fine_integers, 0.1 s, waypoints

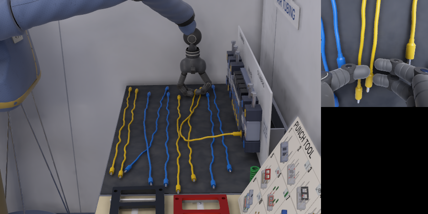R 813 200 7, 1 4 -100, -100 8 -1, 5, tips 0 -19 159, 15 9 160, -15 8 160. Base. Camera 774 -1792 821, -5 91 -40, 100 4 -3
81314,19975,676,-21117,22782,252,534,0,-1948,15861,1517,914,16033,-1517,757,16040,0,0,0

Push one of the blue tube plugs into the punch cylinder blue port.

81309,19979,1332,-20957,22944,259,243,0,-1975,15890,1517,517,16036,-1517,388,16031,55,-1,10
